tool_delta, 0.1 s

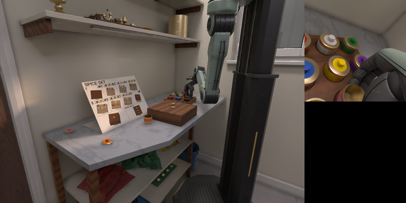R 329 344 1431, 0 100 0, -24 0 97, 48, tips 19 21 149, 31 88 150, 8 88 149, -14 51 68. Base. Camera 402, 0 27 96, 100 0 0

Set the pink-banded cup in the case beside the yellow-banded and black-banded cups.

R504497473500500495506t500495500i500505500m500505500r500500500 B500500500
